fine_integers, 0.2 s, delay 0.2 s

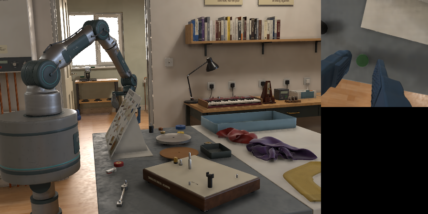R 438 393 56, -3 -22 -97, -100 0 3, 37. Base. Camera 304 -1512 460, 16 97 -16, 99 -17 -3
43800,39335,5559,20893,-20890,2057,3701,0,0,0

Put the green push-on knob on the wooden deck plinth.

43928,39154,5383,20894,-20889,2057,3701,-4,4,0
